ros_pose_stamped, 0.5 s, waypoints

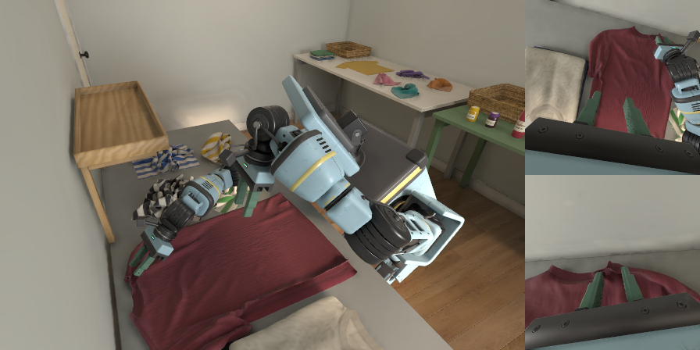R 829 -100 848, 77 14 -63, 18 -98 0, 31. L 550 102 1141, 30 0 -95, -1 -100 0, 41. Base. Camera 758 634 1611, -36 -75 -56, -90 43 0
right_pose: {position: {x: 0.8288, y: -0.1000, z: 0.8475}, orientation: {x: -0.898, y: -0.083, z: -0.431, w: 0.039}}
right_gripper: {position: 0.0312}
left_pose: {position: {x: 0.5503, y: 0.1017, z: 1.1408}, orientation: {x: -0.988, y: 0.004, z: -0.152, w: 0.000}}
left_gripper: {position: 0.0405}
base: {forward: 0.0000, left: 0.0000, turn_left: 0.000}

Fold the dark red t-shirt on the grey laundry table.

right_pose: {position: {x: 0.7246, y: -0.1496, z: 0.9559}, orientation: {x: -0.943, y: -0.102, z: -0.314, w: 0.026}}
right_gripper: {position: 0.0352}
left_pose: {position: {x: 0.5502, y: 0.1017, z: 1.1407}, orientation: {x: -0.988, y: 0.004, z: -0.152, w: 0.000}}
